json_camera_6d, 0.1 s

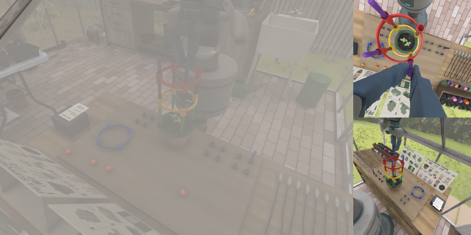R 34 -159 614, -3 75 66, 87 35 -36, 10. Base. Camera 1533, 4 -75 -66
{"arm": {"position": [0.034, -0.159, 0.614], "rotation": [0.498, -0.563, 0.659, 0.867, 0.348, -0.357], "gripper": 0.010}, "base": [0.000, 0.000, 0.000]}

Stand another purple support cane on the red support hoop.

{"arm": {"position": [0.034, -0.149, 0.625], "rotation": [0.498, -0.561, 0.661, 0.866, 0.357, -0.349], "gripper": 0.000}, "base": [0.000, 0.000, 0.000]}
